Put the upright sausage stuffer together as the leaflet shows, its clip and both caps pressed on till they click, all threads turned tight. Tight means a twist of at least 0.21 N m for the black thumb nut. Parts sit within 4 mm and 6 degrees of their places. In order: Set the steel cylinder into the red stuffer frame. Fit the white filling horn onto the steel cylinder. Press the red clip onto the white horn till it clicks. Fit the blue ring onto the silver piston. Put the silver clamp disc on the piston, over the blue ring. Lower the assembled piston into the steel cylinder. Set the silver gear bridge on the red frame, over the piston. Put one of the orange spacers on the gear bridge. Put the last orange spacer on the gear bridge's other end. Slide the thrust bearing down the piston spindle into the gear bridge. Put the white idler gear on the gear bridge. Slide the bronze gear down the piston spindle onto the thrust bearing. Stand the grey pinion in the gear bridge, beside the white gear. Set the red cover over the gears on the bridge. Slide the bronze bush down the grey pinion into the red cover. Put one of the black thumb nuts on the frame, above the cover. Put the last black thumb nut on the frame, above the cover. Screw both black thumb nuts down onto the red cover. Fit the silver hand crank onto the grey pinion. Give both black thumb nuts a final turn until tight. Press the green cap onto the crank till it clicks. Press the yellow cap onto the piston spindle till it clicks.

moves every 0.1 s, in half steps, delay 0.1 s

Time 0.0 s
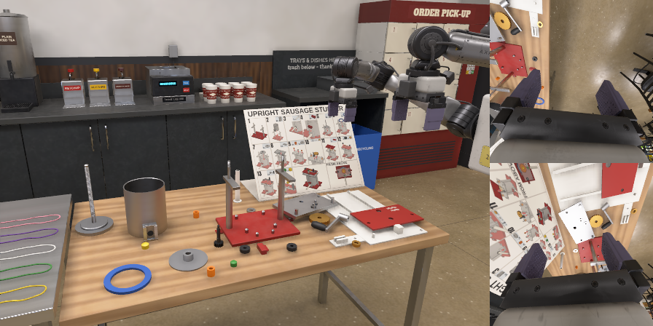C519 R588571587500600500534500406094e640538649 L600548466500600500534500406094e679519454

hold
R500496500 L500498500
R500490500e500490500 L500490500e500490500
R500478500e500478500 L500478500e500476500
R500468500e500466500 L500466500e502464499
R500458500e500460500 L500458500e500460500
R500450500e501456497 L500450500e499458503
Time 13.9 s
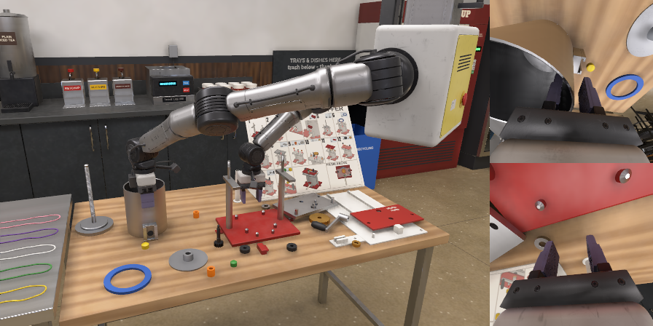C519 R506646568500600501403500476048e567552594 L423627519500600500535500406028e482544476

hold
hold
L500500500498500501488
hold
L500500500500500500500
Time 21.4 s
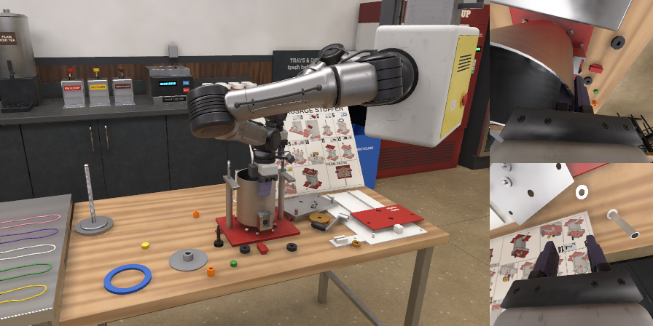C519 R527612588500600499403500477048e586522625 L515620523499600500535500406005e480540457

L498512501
L498508501
L499508503e501502506
L498504501
L498500501
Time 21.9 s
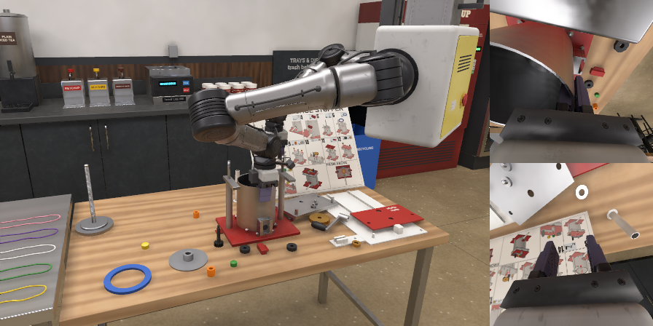C519 R527612588500600499403500477048e586522625 L515625523499600500534500406005e481542459

L498498501
hold
hold
L500492500
hold
hold
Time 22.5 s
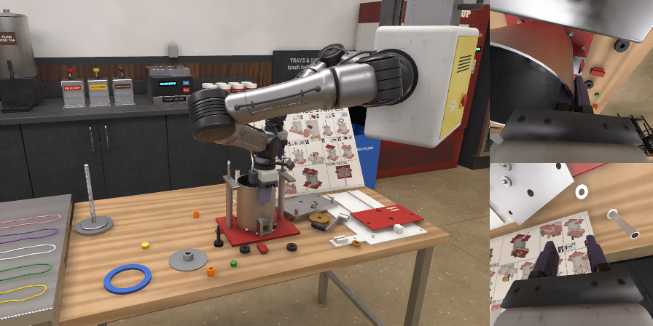C519 R527612588500600499403500477048e586522625 L515625523499600500534501406005e480542459

hold
L498500501499500498516
hold
hold
hold
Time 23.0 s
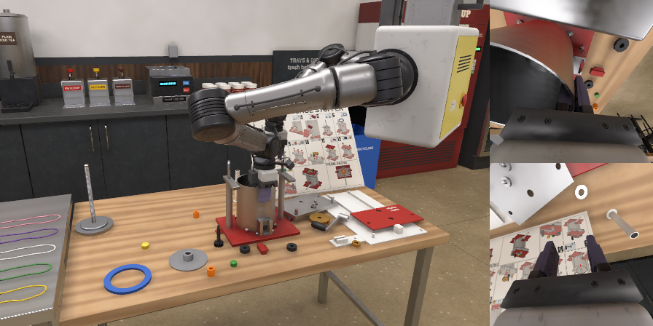C519 R527612588500600499403500477048e586522625 L515625523500600500534500406005e480542459

L498500501500500500500
hold
hold
hold
hold
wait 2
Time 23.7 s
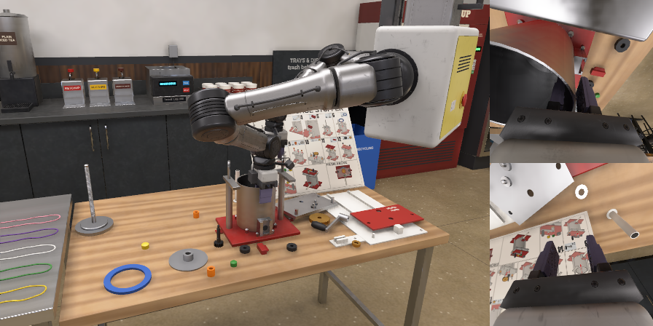C519 R527612589500600499403500477048e586522625 L515625523500600500534500406021e480542459

L503500501
hold
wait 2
L500490500
R502498499 L500478500
R507492491 L499452498
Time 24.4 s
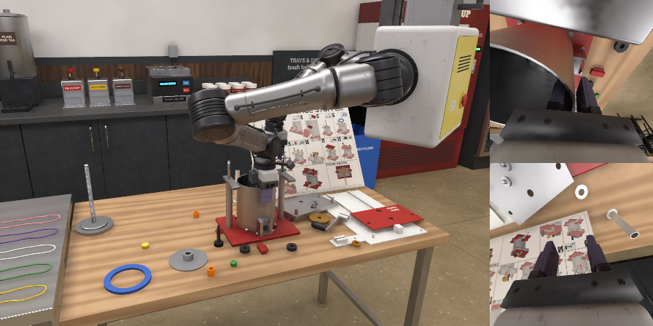C519 R527612589500600499403500477048e586522625 L515623524500600500534500406021e480541459

R517482481 L499428498
R534474466 L498410501e492448486
R551476453 L498402501e493440488
R562496452 L501396502e495440487
R561518455501500502500 L502396499e497440488
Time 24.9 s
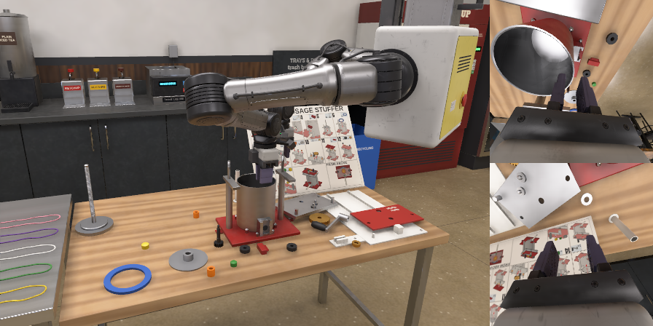C519 R536607581500600500403500477048e588517626 L515602524499600500534501406021e479528455

R547528465 L502420499
R529524478 L500448500
R513514490 L498476501
L500492500
hold
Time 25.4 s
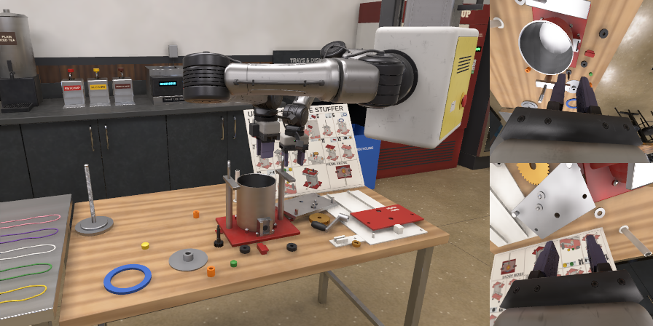C519 R544612574499600500403499477048e588520626 L515587523499600500534500406021e479521453

hold
hold
hold
R501500502
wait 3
B500501497
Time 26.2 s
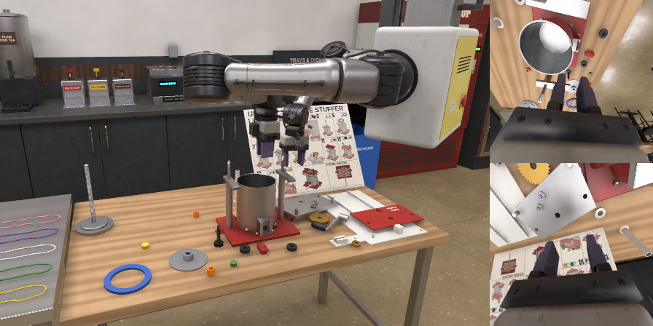C519 R545612574499600500403499477048e588520626 L515587523500600500534500406021e479521453

B501503487
B503506473
B506509458
B507512446
B507514436
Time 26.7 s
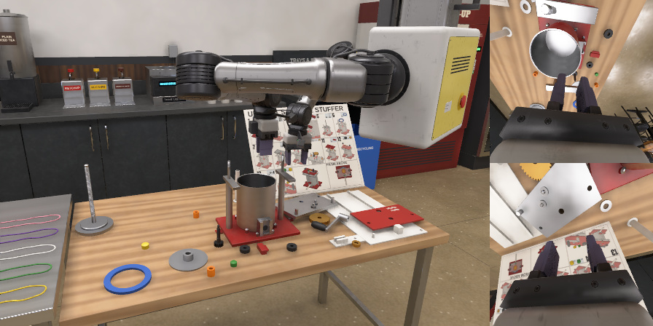C519 R549612580499600500401499486048e595520627 L515587531500600500526500403021e473521462

B507516429
B507517425
B506518424
B505518426
B504517431
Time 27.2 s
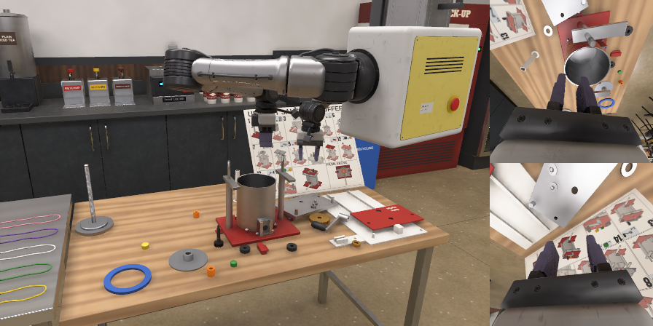C519 R565612591499600500401499515048e625520623 L519587555500600500497500400021e458521503

B502515439
B501512450
B501509463
B500505477
hold
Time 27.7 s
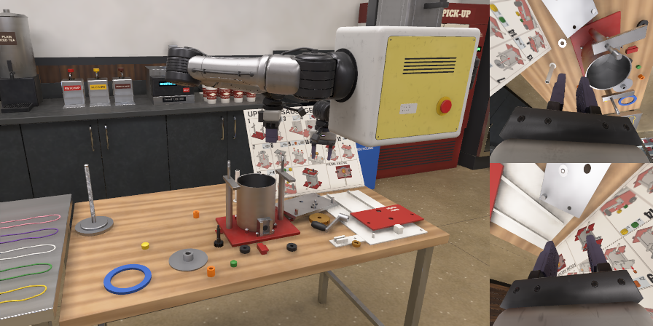C519 R576612595499600500405499531048e640520616 L524587566499600500480500402021e456521525

hold
hold
hold
hold
L498502501500500500514
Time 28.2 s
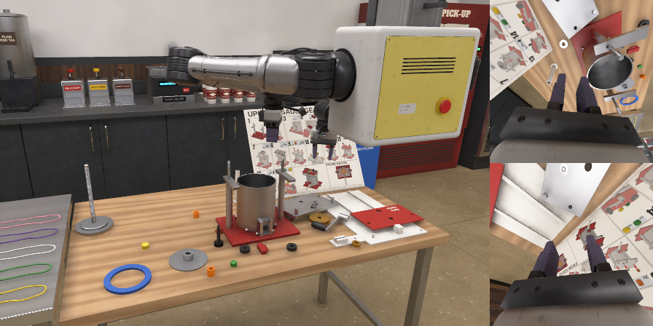C519 R576612594499600500405499531048e640520616 L524587566500600500480500402021e456521526

L490510506502496492500
L479524515505490481500
L460544526507480465500
L442562539511472452500
L430572546510468443500
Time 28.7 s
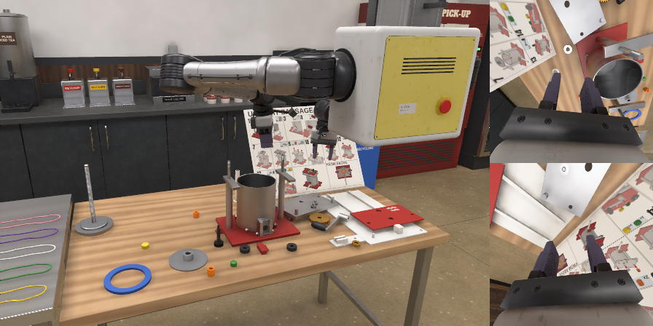C519 R576612594499600500405499531048e640520616 L518594570517598505491507401035e453526518

L426574548508468439500
L426572548507468438500
L426570548504470440500
L436560540502476448500
L448548533502480457500
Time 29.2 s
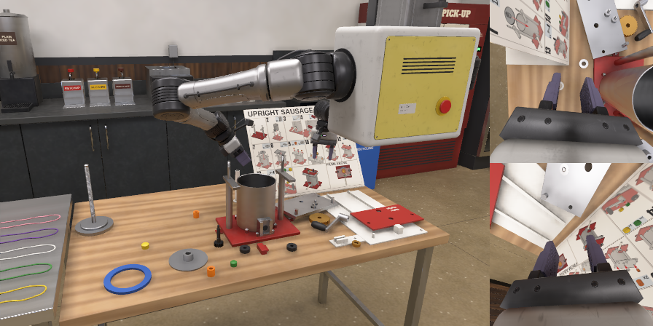C519 R576612594499600500405499531048e640520616 L498613583565573521525507403035e450544502

L462536527501486467500
L472530519499490475500
L482526513499494482500
L488528507500496488500
L496528505
